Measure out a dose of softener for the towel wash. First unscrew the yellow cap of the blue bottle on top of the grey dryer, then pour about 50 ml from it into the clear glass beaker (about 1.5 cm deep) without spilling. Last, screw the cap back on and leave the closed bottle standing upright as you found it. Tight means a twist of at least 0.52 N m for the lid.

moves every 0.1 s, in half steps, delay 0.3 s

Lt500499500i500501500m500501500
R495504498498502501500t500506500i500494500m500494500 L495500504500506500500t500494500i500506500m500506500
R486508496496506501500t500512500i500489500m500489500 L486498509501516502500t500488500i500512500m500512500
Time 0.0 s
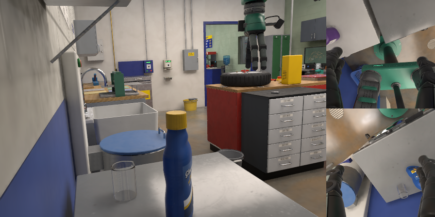C511 R570507445500600500488500401126t500425646i512574647m488574647e632435436 L578507350500600500512500599126t500575645i512426647m488426647e638434333

R472520493490512501500t500511500i500489500m500489500 L469498520501536502500t500489500i500512500m500512500
R456532488482520502500t500509499i500490499m500490499 L452498532501558504500t500490500i500511500m500511500
R439544483475528502500t500507500i500496500m500496500 L435498544500580506500t500493500i500511500m500511500
R429550480471532502500t500506500i500496500m500496500 L426494549501592508500t500495500i500511500m500511500
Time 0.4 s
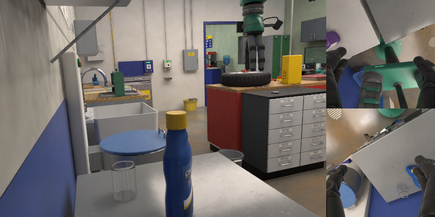C511 R568508444500600498485498401114t500434646i512565647m488565647e631435437 L576506351499600500520500598114t500566646i512435647m488435647e637434333

R424558478466536499500t500500501i500497500m500497500 L424496550499600509500t500495500i500511500m500511500
R422558479466538499500t500510502i500486501m500486501 L426498548498602511500t500494500i500504500m500504500
R426556477465538497500t500500499i500498500m500498500 L433498545498604511500t500492500i500504500m500504500
R431558478462538494500t500504500i500496500m500496500 L435498544496604512500t500491500i500503500m500503500
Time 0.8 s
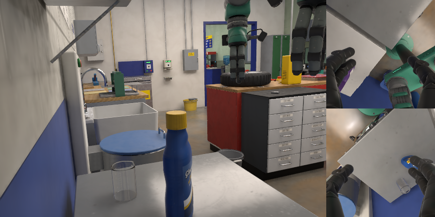C511 R553519439497597477462478410098t500442646i512557647m488557647e617442447 L560505361496600502577502564089t500557646i512450647m488450647e621437337

R433556479461536492500t500497498i500504499m500504499 L438500541494604513500t500498500i500505500m500505500
R438556480462536490500t500499499 L443498537494602513500t500487499i500515499m500515499
R441556478462534488500 L447500536491602512500t500499500i500501500m500501500
R446552479462534488500 L450502533490602514500t500493500i500504500m500504500
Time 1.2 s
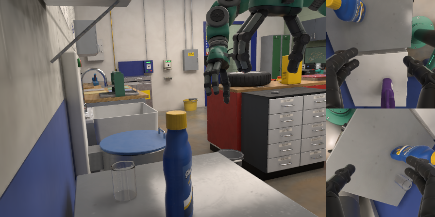C511 R540529435493590458442462428090t500445646i512552647m488552647e607449456 L548505370491600504600509504077t500548646i512454647m488454647e612440341

R448552480460532484500 L454500531490602514500t500503500i500493500m500493500
R455550480462530482500 L458502525488602515500
R459548480461528480500 L462504524486602515500
R461548480460528478500 L464500523484602516500
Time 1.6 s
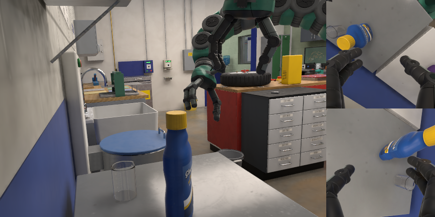C511 R526541429488575435422453460093t500444645i512554646m488554646e593466470 L535505378486599506569515430066t500543646i512460647m488460647e602445348

R465546480460526476500 L468502522484600516500
R468544482460524476500 L472504518483600517500t500501500
R473546484459520474500 L476506515481600517500
R477542483459518474500 L479506514481600517500
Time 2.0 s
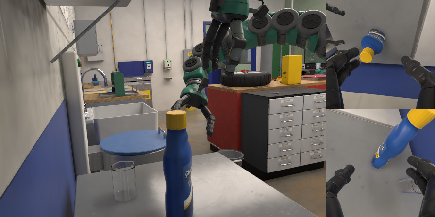C511 R518550425485557419409459488093t500444645i512554646m488554646e585482478 L528505383481598508504509400073t500545646i512455647m488455647e598448352

R481540483460516472500 L482506510481598517500
R486538484460514472500 L488506508479598518500
R489532487465510474500 L491506505480586516500
R492528490471508478500 L493504505482572515500
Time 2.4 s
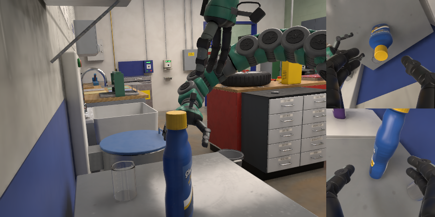C511 R513558422483537409404475508093t500444645i512554646m488554646e580496483 L524506385476597510444495417074t500546646i512455647m488455647e597449353

R495520491478504485500 L496502501487552511500
R500512494486502490500 L500502500492534507500
R501508496492502494500 L500502500495518504500
hold
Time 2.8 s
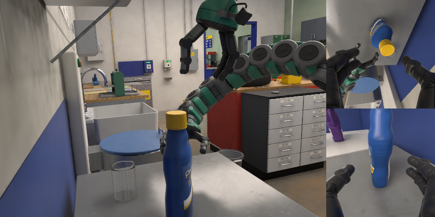C511 R511564419481517403402497518093t500444645i512554646m488554646e575514485 L522507386472595512409477466074t500546646i512455647m488455647e598449352

hold
hold
R499500498t500502500i500499500m500499500
R496500482t500507500i500495500m500495500
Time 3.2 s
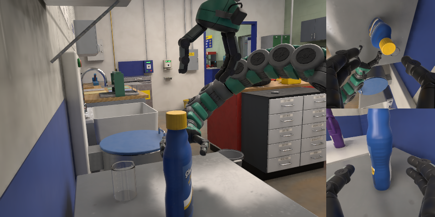C511 R511565418481514403402500519093t500444645i512554646m488554646e574516485 L522507386471595512407475474074t500546646i512455647m488455647e599449352

R490502461t500506500
R486506437i500494500m500494500
R483510423i500495500m500495500
R485512421i500496500m500496500
R488512430t500502500
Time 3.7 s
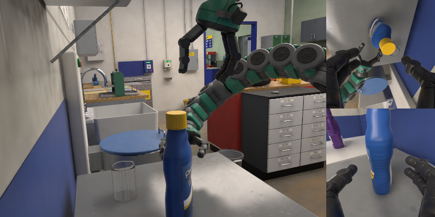C511 R510565413481514403402500519084t500450645i512550646m488550646e573516483 L522507386471595512407475474074t500546646i512455647m488455647e599449352

R492508448t500503500
R493504468t500505500i500494500m500494500
R497502486t500501500i500499500m500499500
Rt500504500i500496500m500496500
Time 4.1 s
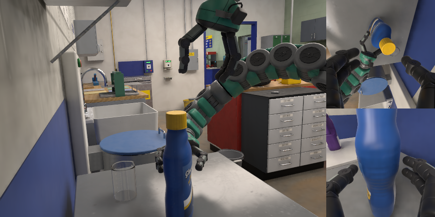C511 R507567397481514403402500519078t500451645i512546646m488546646e569517473 L522507386471595512407475474074t500546646i512455647m488455647e599449352

Rt500499500i500502500m500502500
Rt500501500i500497500m500497500
Rt500505500i500495500m500495500
Rt500505500
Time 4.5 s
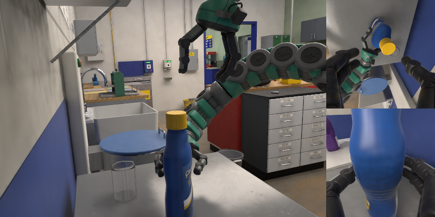C511 R506568394481514403402500519071t500455645i512543646m488543646e568517471 L522507386471595512407475474074t500546646i512455647m488455647e599449352

Rt500505500i500495500m500495500
Rt500505500i500495500m500495500
Rt500505500i500500501m500495500
Rt500499500m500495500
Rt500507499i500494499
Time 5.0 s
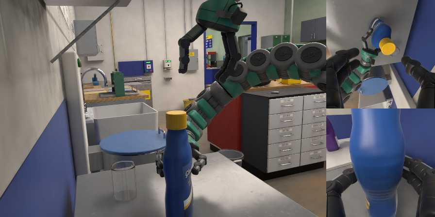C511 R506568395481514403402500519061t500460645i512539647m488537646e568517471 L522507386471595512407475474074t500546646i512455647m488455647e599449352

Rt500521496i500483497m500485497
R500500500t500534490i500474494m500475494
Rt500536488i500472493m500472492
Rt500537487i500470492m500471492
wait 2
R498490501
R500478500
R500456500502500506500
R503444501505500515500
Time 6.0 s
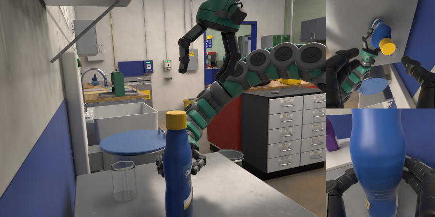C511 R506567395481514403402500519056t500463645i512537647m488535646e568517471 L522507386471595512407475474074t500546646i512455647m488455647e599449352

R504444501509500525500 L500502500
R504458501513500530500 L498508501
R503478503513500530500 L496514501
R503492503511500524500 L494516502
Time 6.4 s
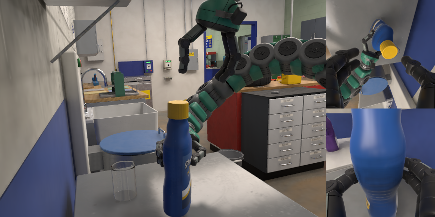C511 R506560394480516403402493519056t500463645i512537647m488535646e570512471 L522507386471595512407475474074t500546646i512455647m488455647e599449352

R504498501506498517500e504490501 L496512501
R504500499504498511500e500494500 L498508501
Re498498501
hold
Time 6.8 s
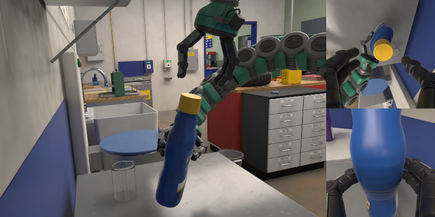C511 R507556395476520405406472518056t500463645i512537647m488535646e574506472 L521510387471595512407475474074t500546646i512455647m488455647e598450352

hold
L496510501t500495500i500505500m500505500
L491524505t500490500
L487538507t500496500i500505500m500505500
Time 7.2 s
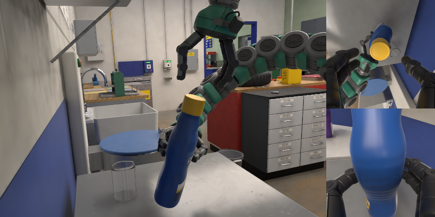C511 R507557395476520405406470517056t500463645i512537647m488535646e574506472 L521511387471595512407475474074t500546646i512455647m488455647e598450352

L486546507t500495500i500505500m500505500
L485548505t500497500i500505500m500505500
L487544505t500499500i500501500m500501500
L491532503t500491498i500507499m500507499
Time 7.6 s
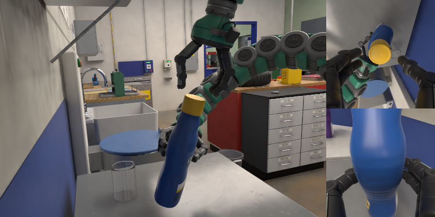C511 R507557395476520405406470517056t500463645i512537647m488535646e574506472 L518518388471595512407475474062t500539646i512460647m488460647e595452353

L495518504t500499500i500502500m500502500
L496508501t500493499i500506500m500506500
Lt500503501i500499501m500499501
L500500500t500498500i500502500m500502500
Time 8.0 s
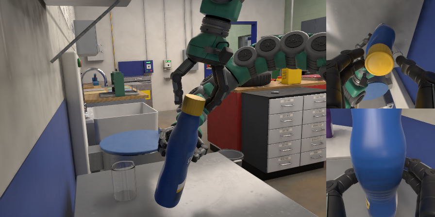C511 R507557395476520405406470517056t500463645i512537647m488535646e574506472 L516525389472595512407475474050t500533645i512466646m488466646e593455353

Lt500496500i500505500m500505500
Lt500495500
Lt500495500i500505500m500505500
Lt500495499i500504499m500504499
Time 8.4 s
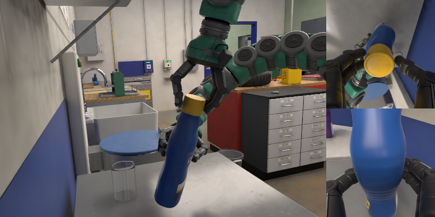C511 R507557395476520405406470517056t500463645i512537647m488535646e574506472 L516525389471595512407475474047t500532645i512468647m488468647e593455353

Lt500481494i500514496m500514496
Lt500469487i500524492m500524492
Lt500466484i500526491m500527491
Lt500466485i500527491m500528491
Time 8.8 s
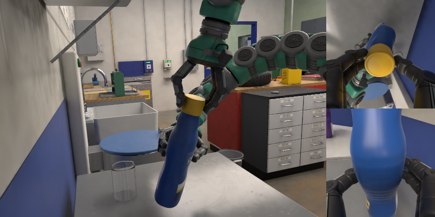C511 R507557395476520405406470517056t500463645i512537647m488535646e574506472 L516525389471595512407475474043t500530646i512470647m488470647e593455353

hold
hold
L500498500504488499500
L500498500509474497500
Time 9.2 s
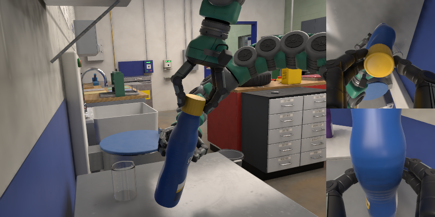C511 R507557395476520405406470517056t500463645i512537647m488535646e574506472 L516525389472595512407475474039t500528644i512471646m488471646e593455353

L500500500513458495500
L501500497516446492500
Rt500535488i500468491m500469490 L501498497520432491500
L501498497524416489500
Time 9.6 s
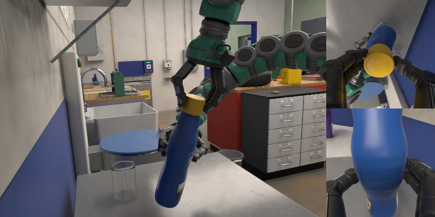C511 R508557395478520405406470516056t500464644i512538647m488536647e574506471 L516525389471595512411479459040t500528644i512471646m488470646e593455353

L502498499530400487500
L502498499533390486500
L502498499535386485500
L502498499535386485500
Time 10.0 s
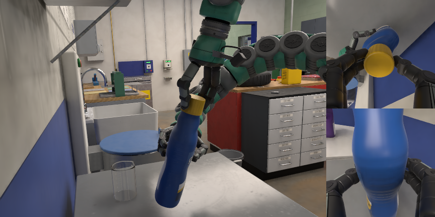C511 R507557395478520405406470516056t500464644i512538647m488535647e574506471 L516525389472595512446495416039t500528644i512471646m488471646e593455354

R500498500 L503500501534386484500
L502500499534386484500
L502498499535386485500e501500496
L503498501533386486500e501498497
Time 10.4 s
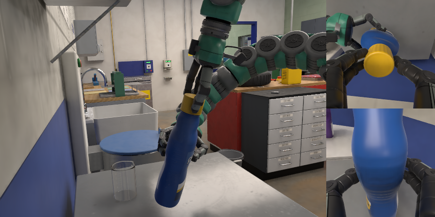C511 R507557395477520405406470517056t500464645i512538647m488535646e574506472 L516525389472595512524519405039t500528644i512471646m488471646e594454354

L503498503533386486500e503498503
L499498498533386486500
L501498502535386485500
L500498500535386485500
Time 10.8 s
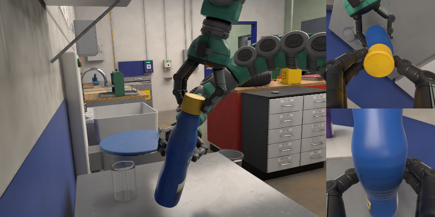C511 R507557394477520405406470517056t500464645i512538647m488535646e574506472 L517525389472595512581530450039t500528644i512471646m488471646e594454354

L501498502535388485500
L500498500533388486500
L500498500533386486500
L500498500533386486500
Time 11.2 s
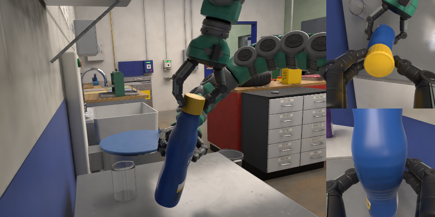C511 R507557395477520405406470517056t500464645i512538647m488535646e574506472 L517525389472595512592523531039t500528644i512471646m488471646e594454355

L500498500535386485500
L500498500535386485500
L500498500533386486500
L500496500533388486500
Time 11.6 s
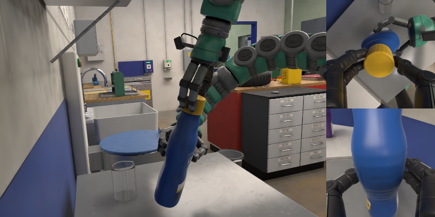C511 R507557395477520405406470517056t500463645i512538647m488535646e574506472 L517524389472595512531497595039t500528644i512471646m488471646e594454356

L500498500531398487500
L499496498526412489500
L501492497520432491500
L504488499515452495500
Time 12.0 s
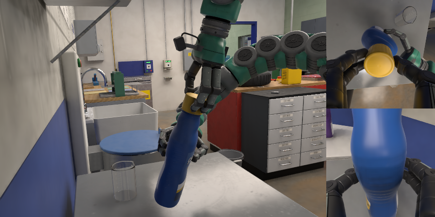C511 R507557395476520405406470517056t500463645i512537647m488535646e574506472 L516524389472595512455475586039t500528644i512471646m488471646e595455357

L502490499508474497500
Ri500470492m500470491
L500500500
L500502500500500500500
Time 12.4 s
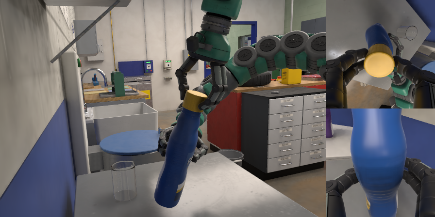C511 R507557395476520405406470517056t500463645i512537647m488535646e574506472 L517522389472595512426470560039t500528644i512471646m488471646e595454357

L502498499
L504490499
L508476497
L513456495
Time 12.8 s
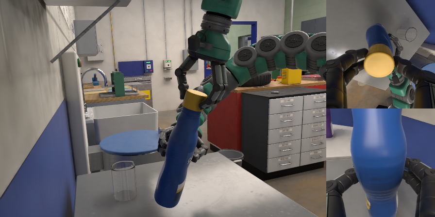C511 R507557395476520405406470517056t500463645i512537647m488535646e574506472 L517522389472595512425470560039t500528644i512471646m488471646e595454357

L518440491
R498490505 L520436491
R493480511 L519442493
R486468526499502503500 L516460498
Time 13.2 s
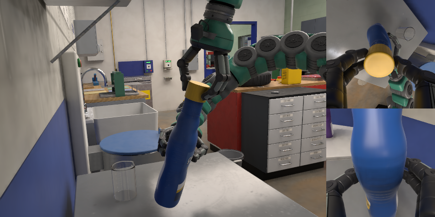C511 R507557395476520405406470517056t500463645i512538647m488535646e574506472 L519516388472595512426470560039t500528644i512471646m488471646e597452356

R483460542498504501500 L511478502
R482460570496514499500 L506492504
R485466588491524499500
R489478601487534500500
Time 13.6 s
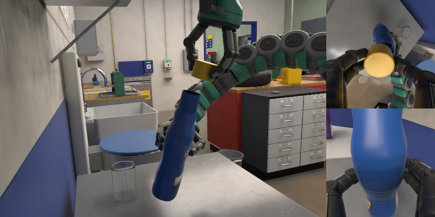C511 R505552400475519405406470518056t500463645i512538647m488535646e575504474 L523505387471595512426470560039t500528644i512471646m488471646e600448355

R495494599488538502500
R495506595491542505500e573518563
R495512587494542506500e565516553
R491518584500542506500e560516544
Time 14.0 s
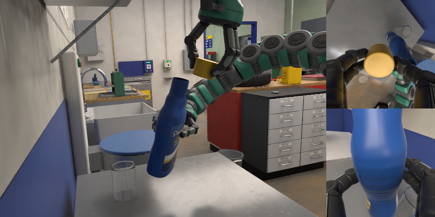C511 R502547419455513412413472540056t500463645i512538647m488535646e587505486 L523505387472595512426470560039t500528644i512471646m488471646e600448355

R487522579503542508500e554522532
R480526571506542506500e544528523
R472528565509542507500e534534511
R464530553515540507500e519536500
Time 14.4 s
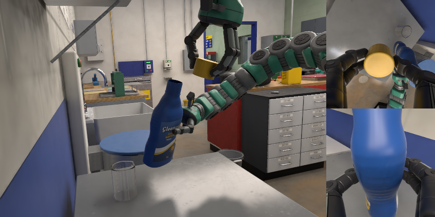C511 R499551437430508429431469565056t500463645i512538647m488535646e600510496 L523505387472595512425470560039t500528644i512471646m488471646e600448355

R455532546520538508500e500530487
R439534537524534508500e471522472
R424534525529530509500e444516456
R408534509531524510500e417510440
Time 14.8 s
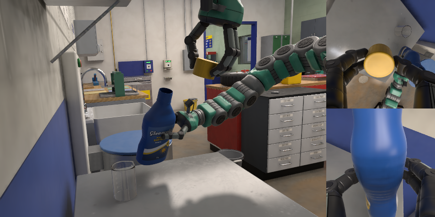C511 R491558449412510454454460579056t500463645i512537647m488535646e604517496 L523505387472595512425470560039t500528644i512471646m488471646e600448355

R397530496534518511500e395502425
R392522483534512513500e388502417
R396514475533506514500e398512415
R427514485535502515500e433524441
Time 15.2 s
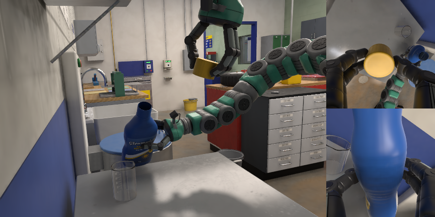C511 R476565453405512469468444577056t500463645i512537647m488535646e594519489 L523505387472595512425470560039t500528644i512471646m488471646e600448355

R462516505538502516500e467530472
R484514516538502516500
R490514514535502515500
R491516512530500513500e488524496
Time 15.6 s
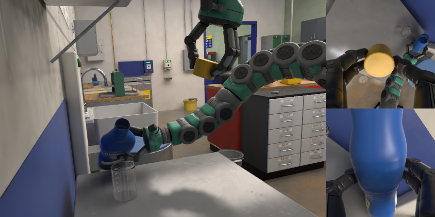C511 R458571451404510475476425562056t500462645i512537647m488534646e573521474 L523505387472595512425470560039t500528644i512471646m488471646e600448355

R495516510525500510500e485516499
R496508508520500510500e489510500
R498498505518500509500m500473492e496506499
R499492503513500506500e497500499
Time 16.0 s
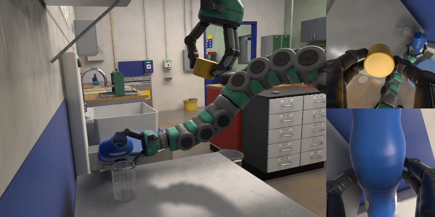C511 R456575454403507477483412544056t500462645i512536647m488534646e571527473 L523505387472595512426470560039t500528644i512471646m488471646e600448355

R500492500508500504500e500498500
Re500498500
R500494500
hold
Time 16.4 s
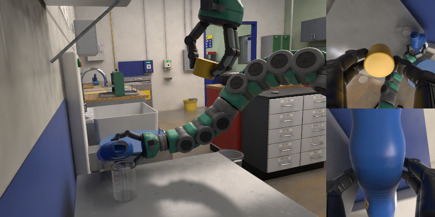C511 R456575455403505478487407535056t500462645i512536647m488533646e570528473 L523505387472595512425470560039t500528644i512471646m488471646e600448355

R498496501503500501500
hold
hold
hold
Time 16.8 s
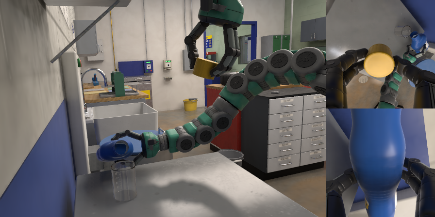C511 R456575455403505478487407534056t500462645i512536647m488533646e570528473 L523505387472595512425470560039t500528644i512471646m488471646e600448355

hold
R502496499503500501500
hold
hold
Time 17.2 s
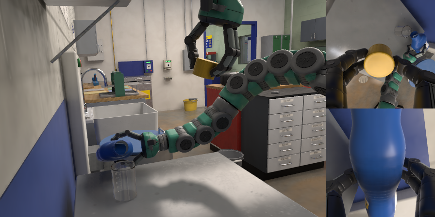C511 R456575455403505478487407534056t500462645i512536647m488533646e570528473 L523505387472595512425470560039t500528644i512471646m488471646e600448355

hold
hold
R499492503508500504500
R499488503510500505500
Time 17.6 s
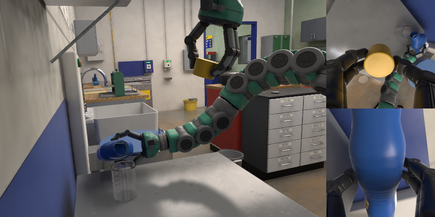C511 R456575455403505478487407534056t500462645i512536647m488533646e570528473 L523505387472595512425470560039t500528644i512471646m488471646e600448355

R499490503510500503500
Lt500468487i500528491m500528490
R500496500
hold
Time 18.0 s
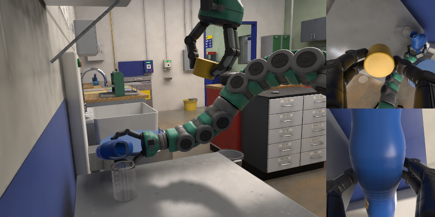C511 R456574455403505478489405530056t500462645i512536647m488533646e570528473 L523505387472595512425470560039t500528644i512471646m488471646e600448355

hold
hold
R501492502506500504500
R501490502508500506500
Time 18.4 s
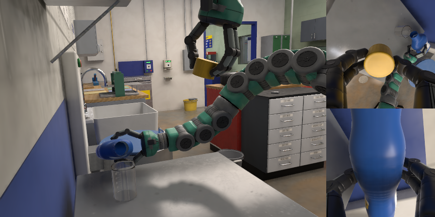C511 R456574455403505478489405529056t500462645i512536647m488533646e570527473 L523505387472595512425470560039t500528645i512471646m488471646e600448355

hold
hold
hold
R499492503505500502500
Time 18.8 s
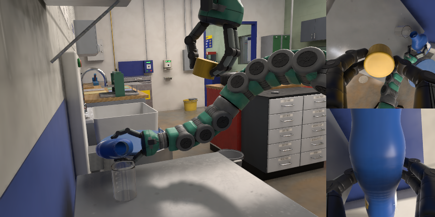C511 R456573455403504478490404527056t500462645i512536647m488533646e571528473 L523505387472595512425470560039t500528645i512471646m488471646e600448355

R499490503508500504500
R500492500507500502500
R500496500
hold
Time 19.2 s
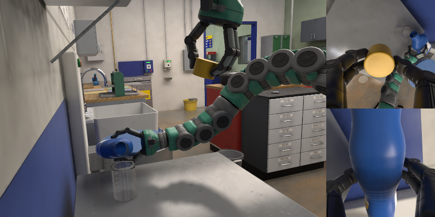C511 R456572456403503478491403525056t500462645i512536647m488533646e571527473 L523505387472595512425470560039t500528645i512471646m488471646e600448355

hold
hold
R500494500505500502500
R500492500
